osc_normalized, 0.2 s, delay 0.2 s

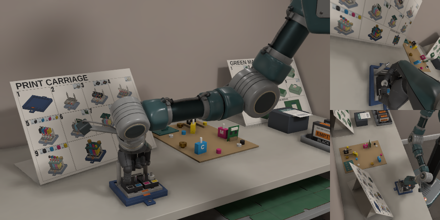R 478 19 46, 0 0 -100, 44 -90 0, 5, tips 17 31 107, 19 59 108, 6 43 68, -10 41 61, -21 40 55. Base. Camera 53 692 445, 42 -87 -26, -90 -44 1

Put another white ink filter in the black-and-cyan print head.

[0.000, 0.001, -0.032, 0.000, 0.000, 0.000, 0.94, 0.000, 0.000, 0.000, 0.000, 0.000, 0.000, 0.000, 0.000, 0.000, 0.000, 0.000, 0.000, 0.000, 0.000, 0.000, 0.000, 0.000, 0.000]
